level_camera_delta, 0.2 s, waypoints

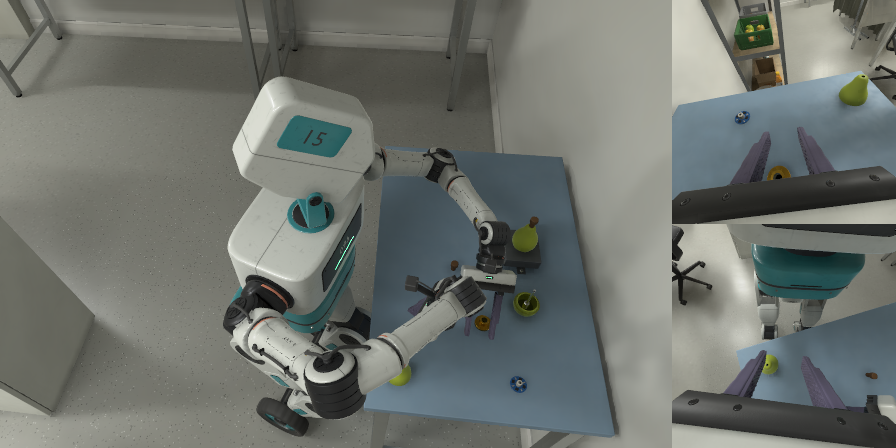R 132 1085 488, -32 92 21, 54 -1 84, 64. L 333 1233 530, -12 70 -70, -99 0 16, 50. Base. Camera 1294, -2 81 58, 100 3 0

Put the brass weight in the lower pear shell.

R500500500 L513500523 B500500500
